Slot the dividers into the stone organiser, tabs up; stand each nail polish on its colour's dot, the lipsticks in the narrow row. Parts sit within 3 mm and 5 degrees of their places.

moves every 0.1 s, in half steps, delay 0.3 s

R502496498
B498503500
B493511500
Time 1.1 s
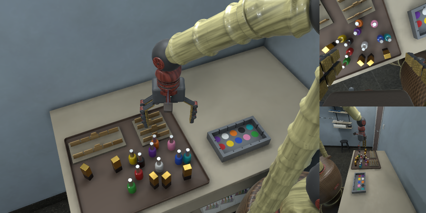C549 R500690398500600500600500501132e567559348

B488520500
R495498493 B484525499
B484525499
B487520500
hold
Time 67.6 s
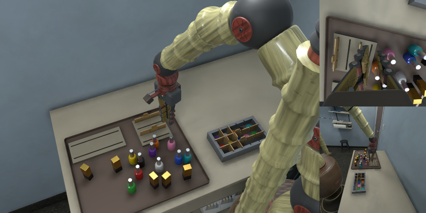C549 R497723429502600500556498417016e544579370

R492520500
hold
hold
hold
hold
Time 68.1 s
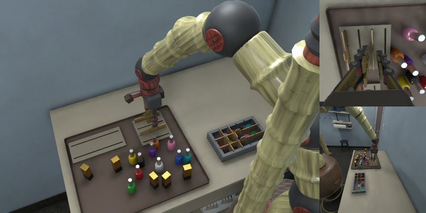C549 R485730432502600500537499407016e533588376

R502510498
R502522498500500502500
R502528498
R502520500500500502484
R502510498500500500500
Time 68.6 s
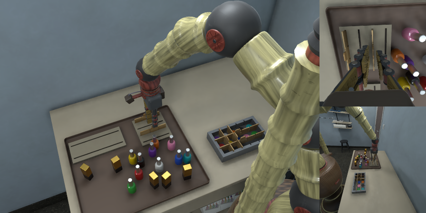C549 R485732432501600500537499407016e533588376

hold
hold
hold
hold
hold
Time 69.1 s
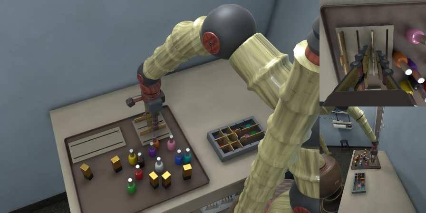C549 R485736432501600499537499407010e532591378

hold
hold
hold
hold
R502488498
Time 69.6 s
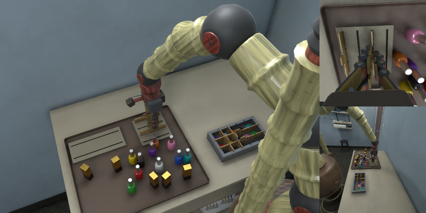C549 R485736432501600499537499407002e532591378

R502478498
R502462498
R505450497
R513428497500504500500
R530414494500510500500
R557416490500520500500
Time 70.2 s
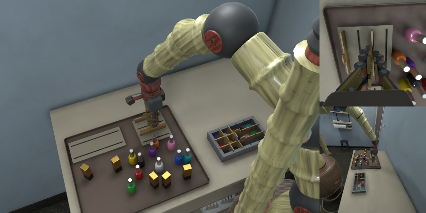C549 R485733432501600499537499407002e533589376

R585432486500530500500
R602452486498542500500
R608468485498552498500
R610482483498560498500
R612488484500564498500
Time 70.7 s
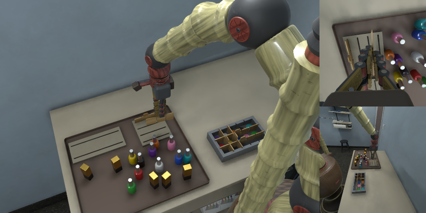C549 R495715430500600500525500403002e544576368

R612492484500568498500
R614496484500570498500
R615498482498570498500
R615500482498570498500
R613500482500568498500
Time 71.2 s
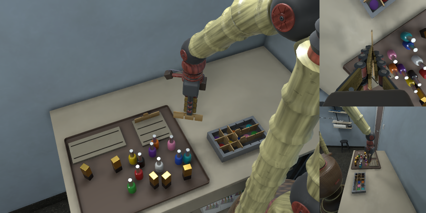C549 R522710427499600500475500403002e560568362

R613504482500564498500
R612508484500558498500
R612518484498552498500
R603534486499542496500
R587546486501532496500
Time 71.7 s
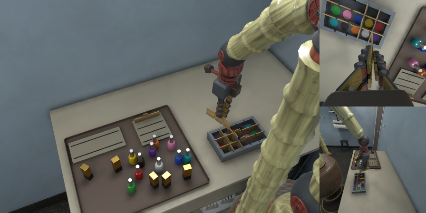C549 R550711423499600500425499434002e572565356

R554550489501518496500
R524540493
R504522499
R500508498
hold
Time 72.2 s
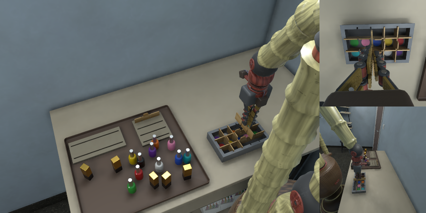C549 R572720420500600499407499462002e579567359

hold
hold
R502506498500502500500
R503514497
R501520494
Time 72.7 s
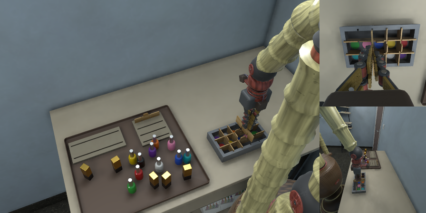C549 R573723420501600500407501462002e579568362

R501518496
R501512496
hold
R506498501
R508498502
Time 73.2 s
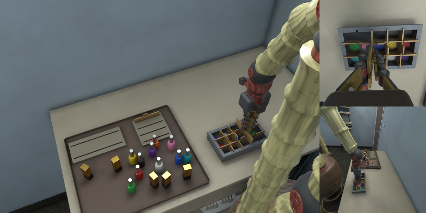C549 R573727420501600499407501463002e578570365

R506498499
R503500495502500500500
R499500496
R497500497
R498500500
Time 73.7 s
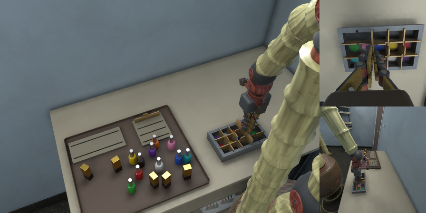C549 R573728420500600499407500463002e579571366

R502502498
R504500499
hold
hold
hold
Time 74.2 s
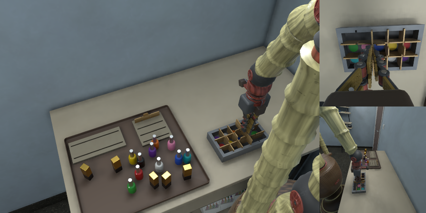C549 R573729420500600500407500463002e579571366

R502502498
R502506498
R500512498
R500514498
R503518497
R502514498
